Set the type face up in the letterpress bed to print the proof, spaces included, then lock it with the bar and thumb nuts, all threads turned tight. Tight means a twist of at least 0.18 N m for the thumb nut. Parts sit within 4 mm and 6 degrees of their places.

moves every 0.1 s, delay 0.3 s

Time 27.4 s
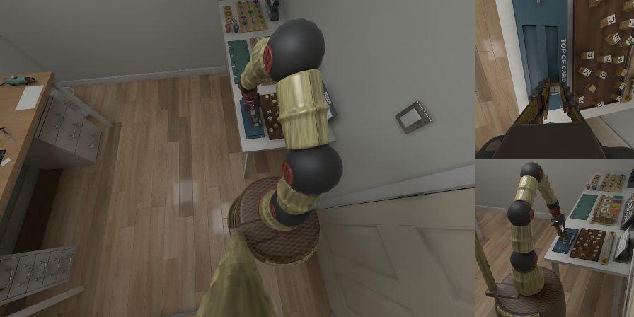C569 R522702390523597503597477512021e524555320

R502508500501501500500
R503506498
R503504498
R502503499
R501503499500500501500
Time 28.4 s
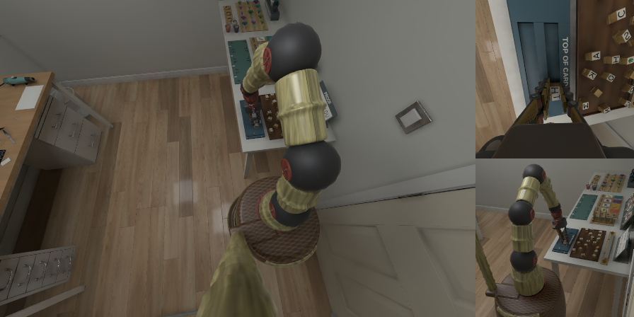C569 R524708390519598502597481511021e525558324

R504502499499499508500
R503502499
hold
R501502499500500499500
hold
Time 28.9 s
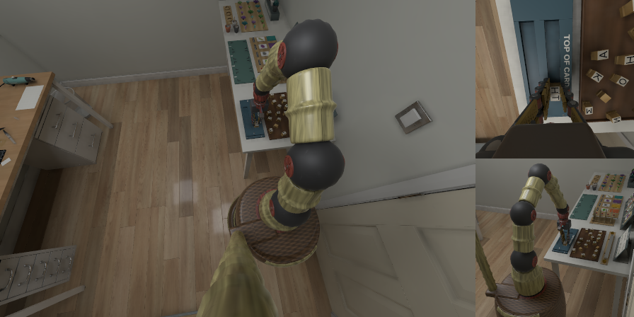C569 R524709390500600500599500512021e532557325

hold
R502502499500500500510
hold
hold
hold
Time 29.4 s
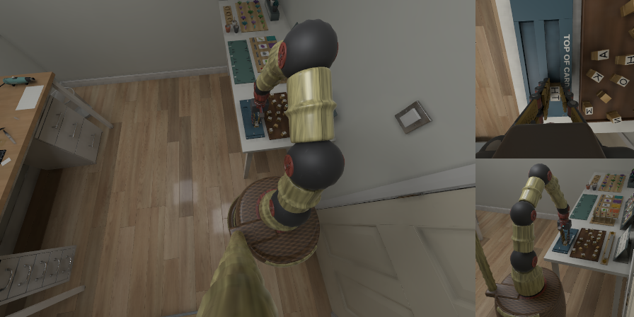C569 R524709390500600500599500512021e532557325

hold
hold
R500498498
R500491498
R501483499501502499500
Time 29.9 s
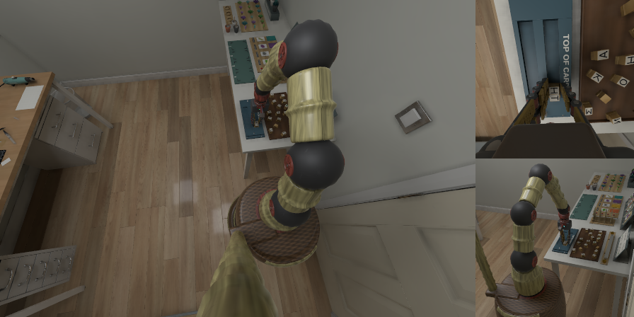C569 R525710390500600500599500512030e532558325

R503477502501511500500
R506479503500520500500
R508486506500529500500
R509493508500534500500
R510496508500536500500
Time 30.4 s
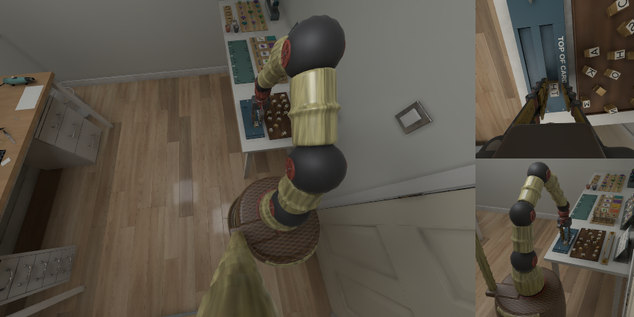C569 R526703390500600501600500501031e533554322

R510497507500536501500
R510497507500537501500
R510497507500537500500
R510497507500536500500
R510498506500536500500
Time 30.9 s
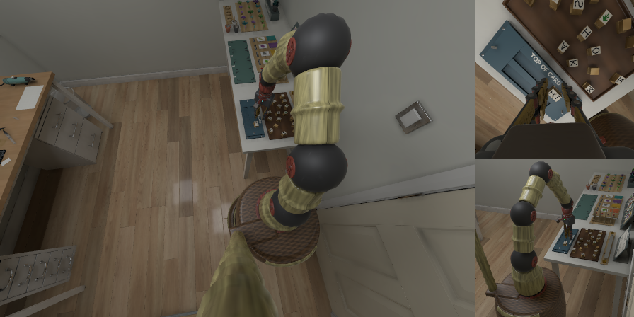C569 R530700394500600500580500440031e535554322

R510498507500537500500
R510498507500537500500
R510498507501536500500
R509499507501536500500
R509499507500537500500
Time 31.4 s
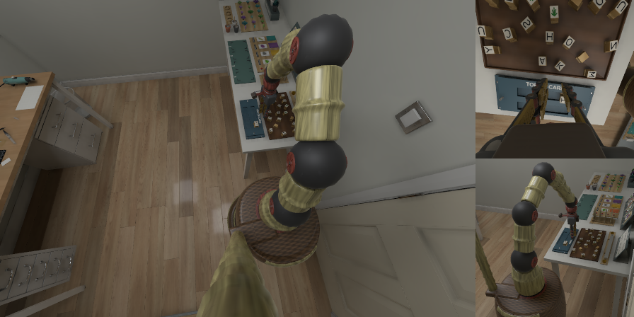C569 R536700399500600499523499403031e538555325

R510499507500537500500
R510500507500537500500
R509500507501536500500
R509500507501536500500
R510500507500536500500
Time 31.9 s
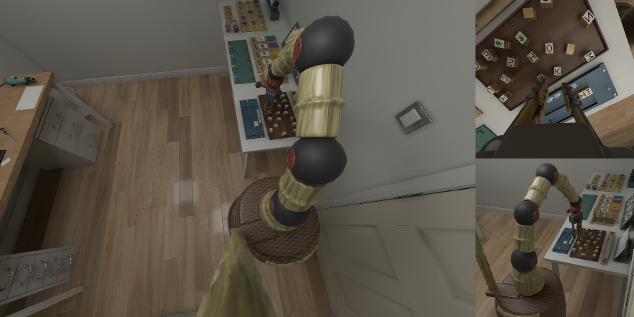C569 R541700403500600499455499411031e540557327

R509502506500535500500
R508504506500532500500
R506506504501523500500
R503507502501514500500
R501504499
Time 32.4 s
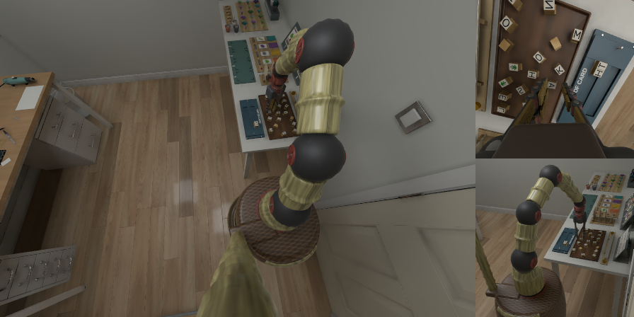C569 R546702407500600499409499459031e543560330

R500500499500502500500
hold
hold
hold
hold
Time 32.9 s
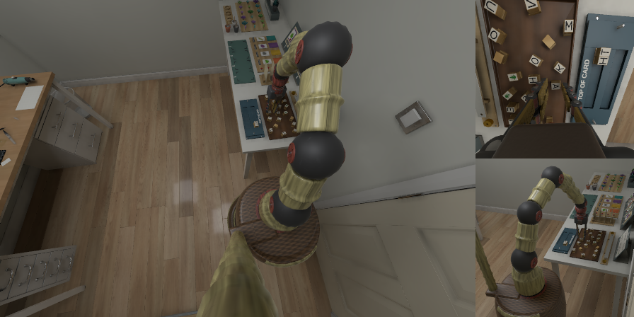C569 R547705408499600499403499477031e544562332

R499497499
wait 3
R498501500
R497505500
R498508500
R499509500
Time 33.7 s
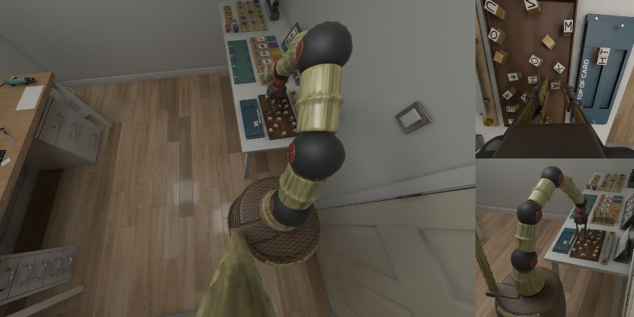C569 R547704408499600500403499477031e544562332

R499509499
R499508498
R500504499
hold
hold
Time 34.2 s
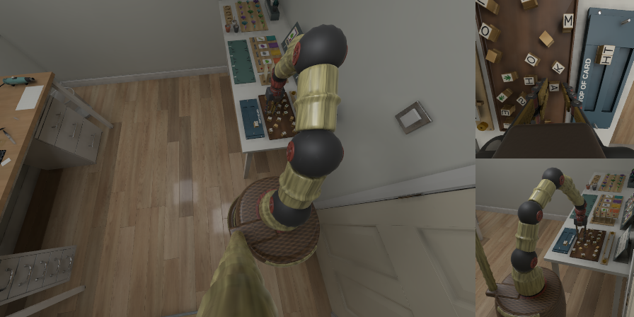C569 R546709409499600499403499477031e543565334

hold
R500498499500500500485
hold
hold
hold
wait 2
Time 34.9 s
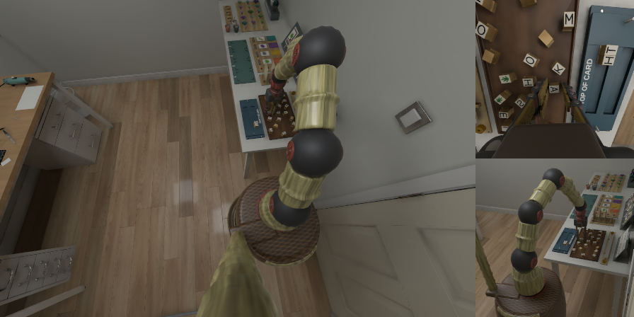C569 R546711409499600499403499477031e544566335

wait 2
R500494499501500499490
R500485499
R498475498500497500500
R497470497499494500500
R495474496499485499500
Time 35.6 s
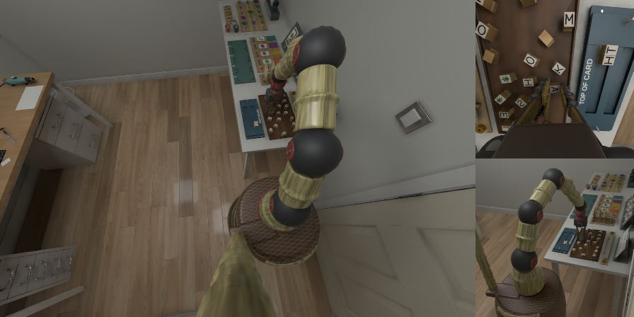C569 R546710409500600500403500477022e543565335

R492483495500473498500
R490491493500465497500
R488495493499462497500
R488497492498462497500
R489497493498463497500
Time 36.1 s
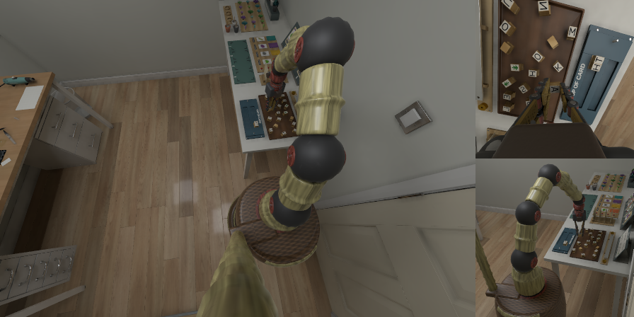C569 R544698408501600500411501454021e541558329

R489497493498463497500
R489497492498462497500
R489498492497462497500
R489498492497463497500
R489498493496462496500
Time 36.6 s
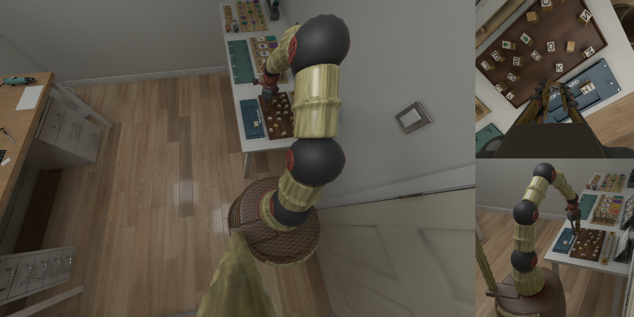C569 R538697404507600500463503407021e537556326

R490498493496462496500
R490499493495463497500
R490499492495463497500
R489500492495463496500
R489500492494462496500
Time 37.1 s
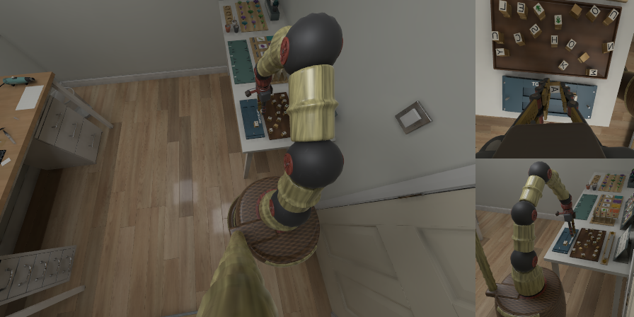C569 R532696401513599501534497406021e532555324

R489500493494462497500
R489500493494463497500
R490501493493464496500
R491503493493465496500
R492505495494472497500
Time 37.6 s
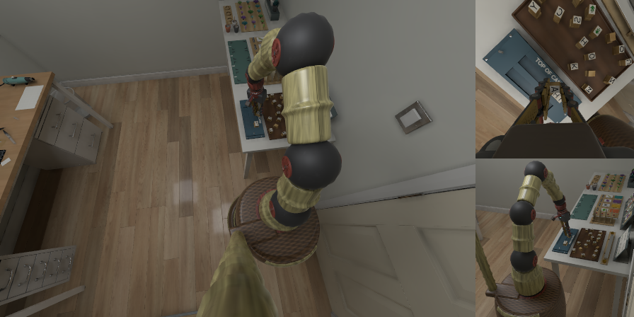C569 R526697397518598502587485453021e528554323

R495507496496481498500
R498506498498490500500
hold
R501499499500499500500
hold
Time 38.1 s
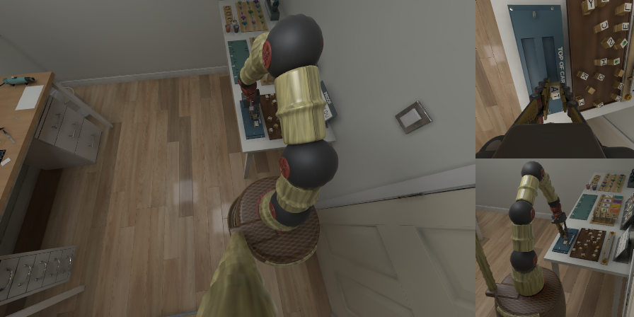C569 R522700394523597502597477508021e524555323

hold
hold
hold
hold
R502498499
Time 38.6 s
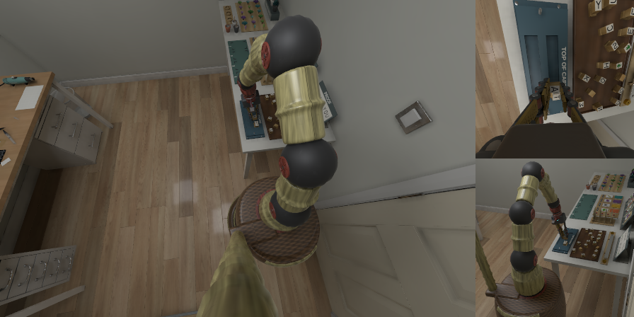C569 R521701394523597503597477512021e523555324

R503498499
hold
R501499500
hold
R501499499
R501503499
R502507500
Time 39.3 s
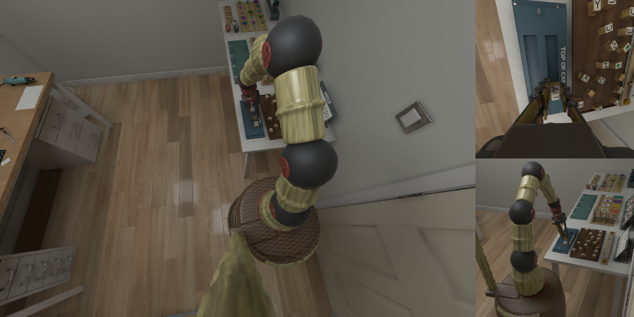C569 R522701394523597503597477512021e523555324

R502509500
R502508500
R503506499
R503504499
R503503499
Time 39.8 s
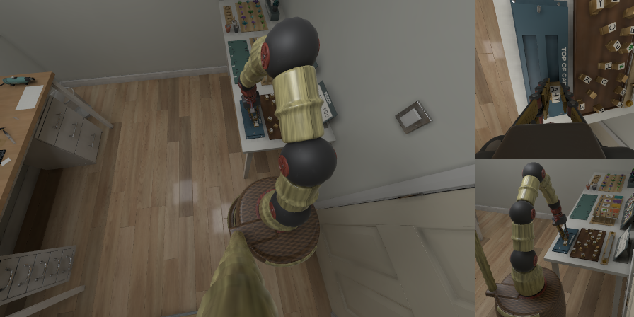C569 R522704394523597503597477512021e523557325

R502502499
R501502498500500504500
R501501498500500508500
R503501498499500511500
R504502498498500512500
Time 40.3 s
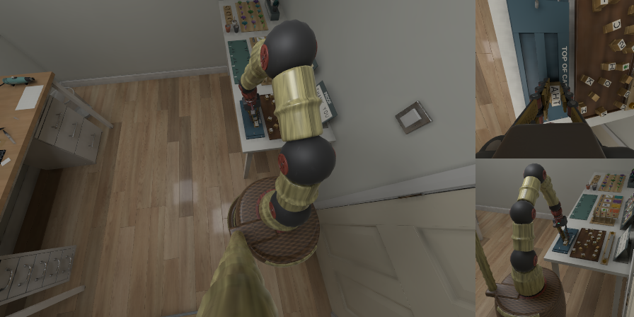C569 R523707394523597503597477512021e523559327

R504503498498500510500
R504503499499500508500
R503503499500500504500
hold
hold
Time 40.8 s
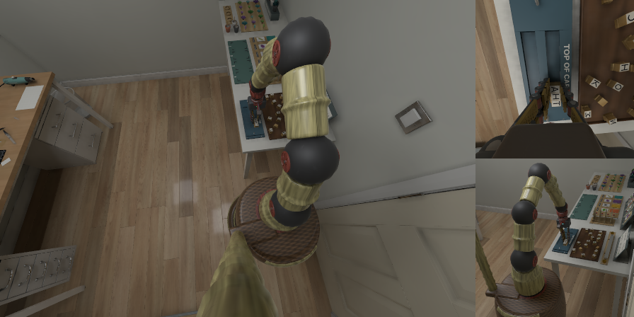C569 R523709394504600500599496512021e530558328

R501502498500500500510
hold
hold
hold
hold
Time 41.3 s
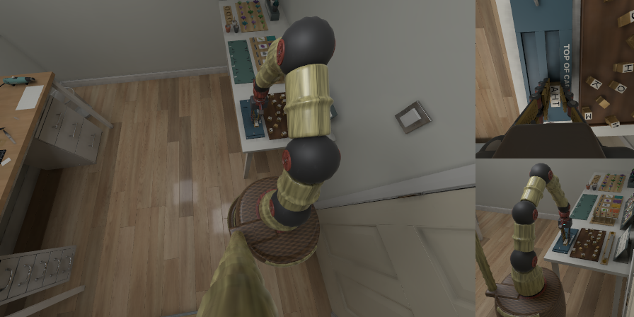C569 R524709394500600500599500512021e532558328

R501500499
R501498499
R500490499
R502481498
R510476494500498500500
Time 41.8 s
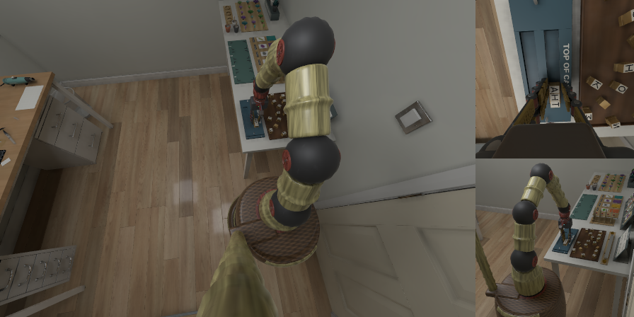C569 R524710394500600500599500512031e532558328

R520477488500496500500
R533483482500493500500
R543490477500491500500
R547495474500490500500
R547498474500490499500
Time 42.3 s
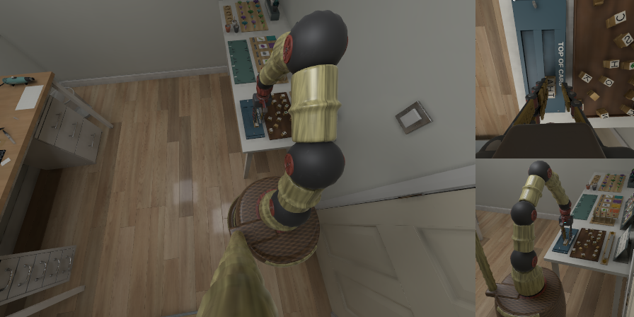C569 R528701391500600500599500515031e535552322

R546501475499490499500
R543504476499491499500
R535505481500493499500
R525506485500494499500
R516507490
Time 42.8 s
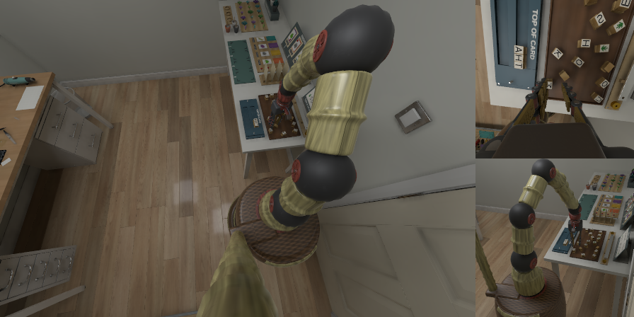C569 R552699379499600500595501533031e546547314

R510509494500498499500
R505505497
R501500498
R499498498500500499500
hold
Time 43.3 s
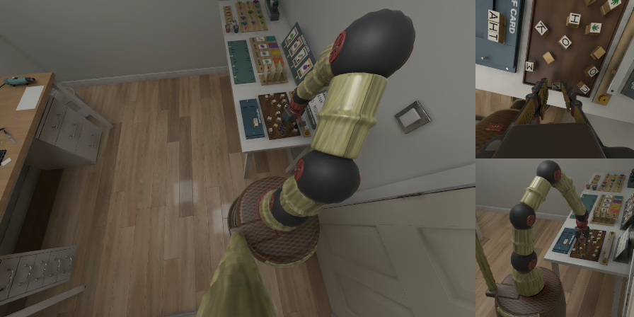C569 R565704372499600501591501541031e552548313

hold
hold
hold
hold
R499498499
hold
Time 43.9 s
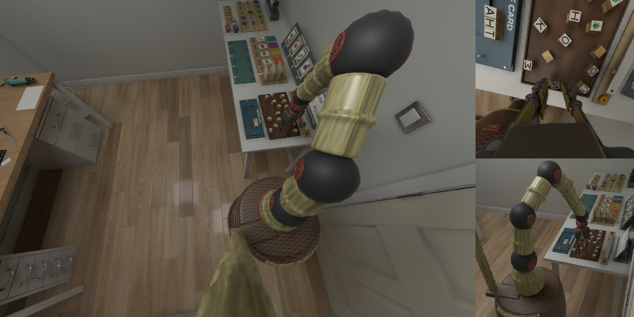C569 R565704372500600500591500542031e552548313

hold
R499499499
hold
R500501499
R501504499
R501507498
R500510499
R500510499
R500509499
R500505499
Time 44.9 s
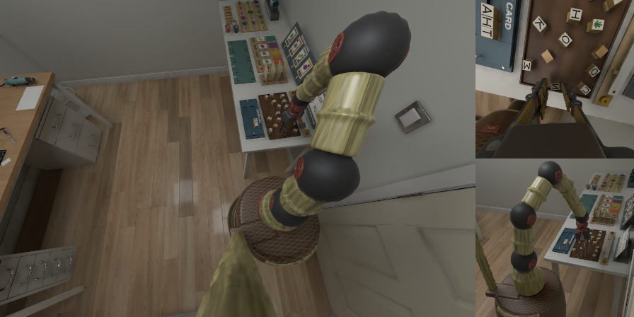C569 R565706372500600500591500542031e553550314

hold
hold
hold
R499499499500500500485
hold
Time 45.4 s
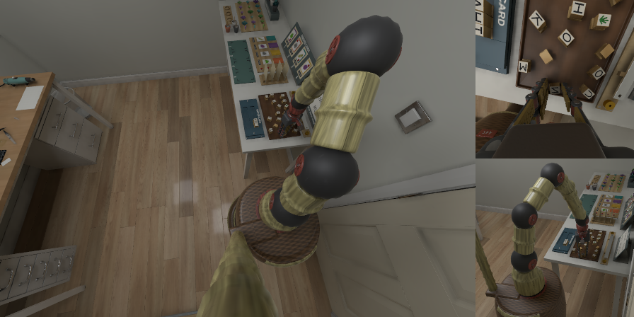C569 R566711371500600500591500542031e553552317

hold
hold
hold
hold
hold
R500498499
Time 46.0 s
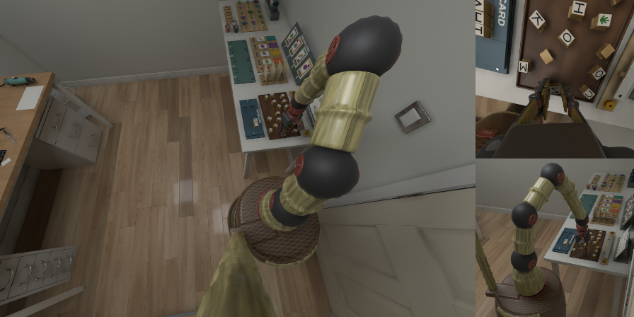C569 R565711371500600500591500542022e553552317

R500493499500500500490
R500485499
R498476500500501500500
R495470501500501499500
R485472507500503498500
R471481516500505496500
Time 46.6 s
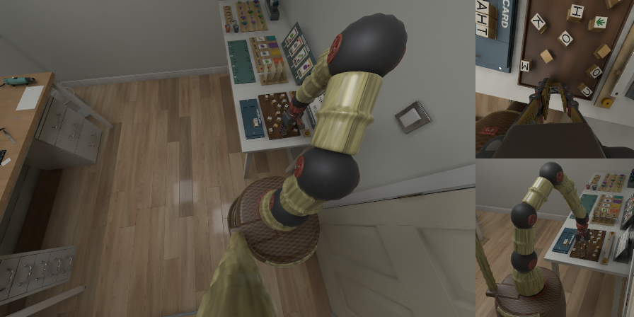C569 R566707371500600500591500542022e553551315

R461490523501507495500
R456493526502508494500
R455495526502509494500
R455497526502509495500
R456500525502508495500
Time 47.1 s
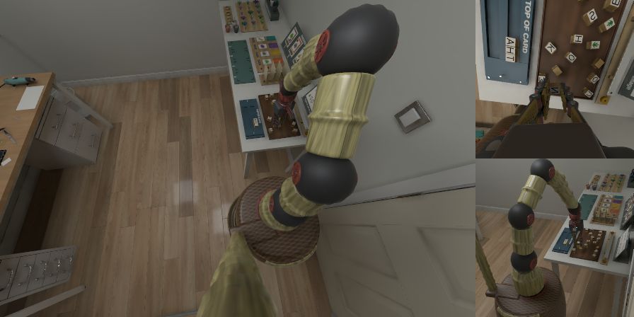C569 R552697380507600501594493533021e544546312

R458502525503508495500
R463504521503507496500
R473505516502505497500
R482506510502504498500
R489507507
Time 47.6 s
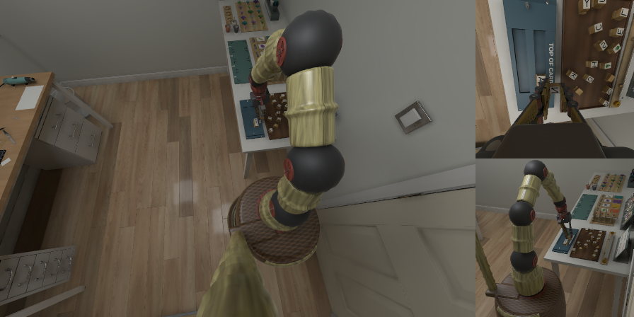C569 R529697394519598502597480517021e530552320

R494506503501501500500
hold
Re498501509
R501498500
hold
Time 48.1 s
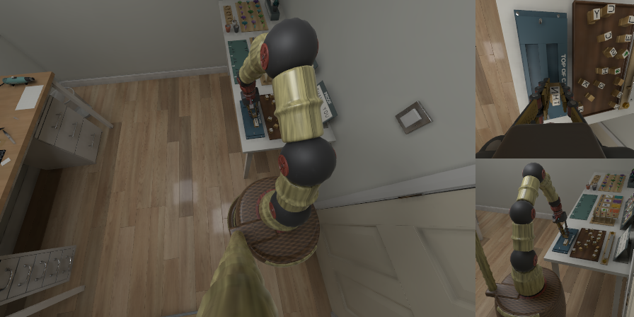C569 R521701398523597503597477512021e523557325

hold
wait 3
R502498499
hold
R502499499
hold
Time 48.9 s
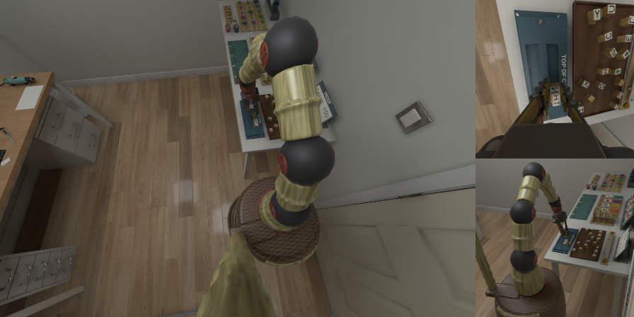C569 R521701398523597503597477512021e523557326

hold
R501502500
R502506501
R502509501
R502508500
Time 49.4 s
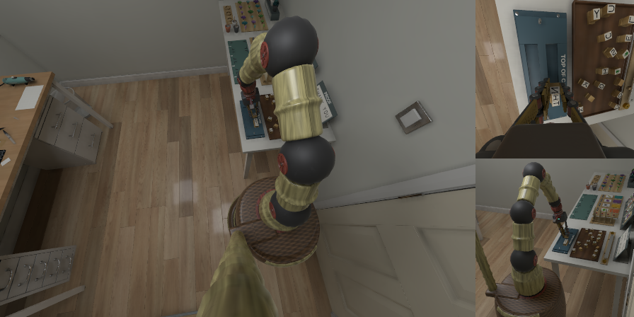C569 R521701399523597503597477512021e523557326

R503506499
R503503498
R502503498
R501503499500500501500
R501503499499500504500
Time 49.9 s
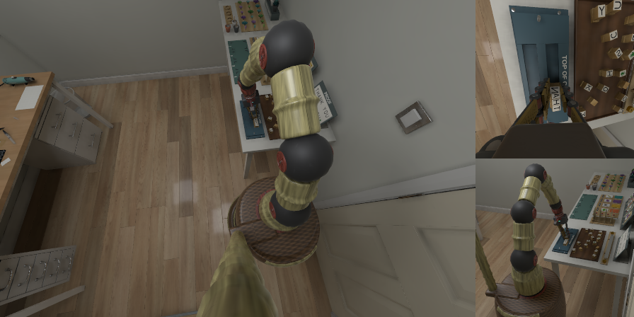C569 R522706399523597503597477512021e523560328

R502501498499500508500
R503501498499500511500
R504502498499500512500
R504503498499500510500
R503502499499500508500
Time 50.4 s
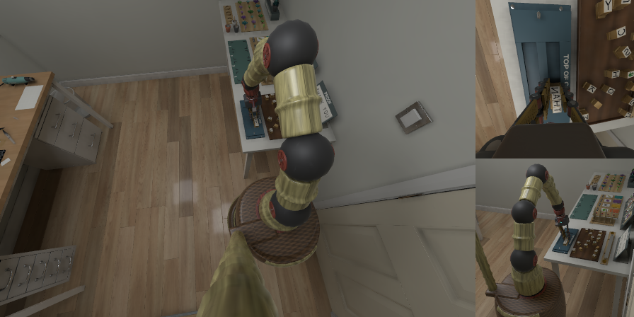C569 R522708398515599502598485512021e525560329

R502501498
R502501498500500501500
hold
hold
R501501498500500500510
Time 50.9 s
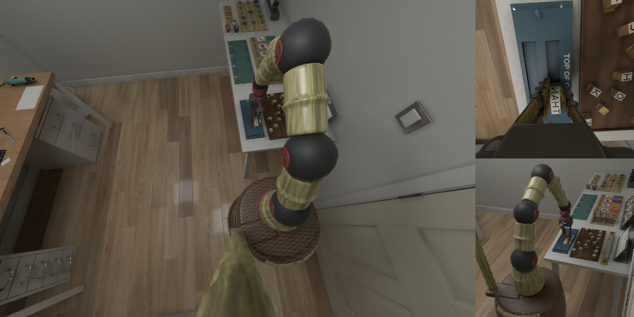C569 R523710398500600500599500512021e531560330

hold
hold
hold
R501499499
hold
R500498499
